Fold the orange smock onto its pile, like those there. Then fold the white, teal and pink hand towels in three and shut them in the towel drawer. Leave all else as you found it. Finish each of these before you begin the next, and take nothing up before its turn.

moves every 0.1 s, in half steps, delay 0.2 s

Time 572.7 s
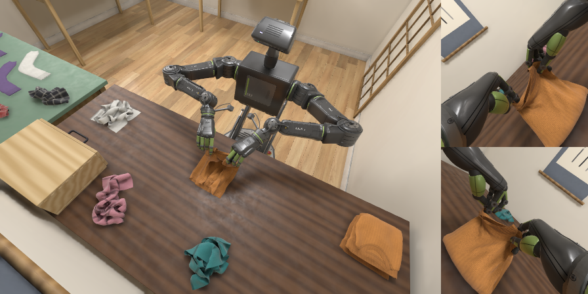C556 R498686375498590456496456410000t523564618i522578626m505541623r487557621l473559609e447663474 L523685360464590476575544549000t508439613i520460622m504432623r487449621l472447609e635647371

hold
L500500500
R494506491504498501500 L493504490502502497500
R486514478510496500500 L483512476505504493500
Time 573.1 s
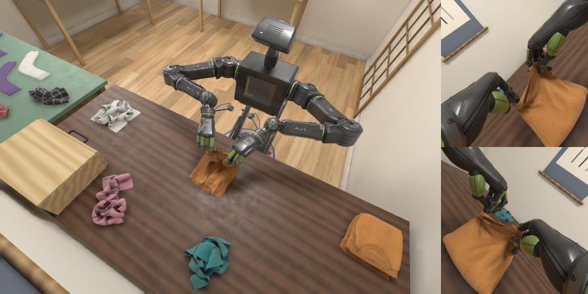C556 R498686375498590456496456410000t523564618i522578626m505541623r487557621l473559609e447663474 L523685360464590476575544549000t508439613i520460622m504432623r487449621l472447609e635647371

R482520470513494499500 L479518468507506490500
R483520468512492501500t495505497i499490498 L478518465505506489500
R482518470512494501500t495509495i499487498m500499499 L479516468504506491500
R483518473512494501500t496513492i499485497m500498498 L482518470507506490500
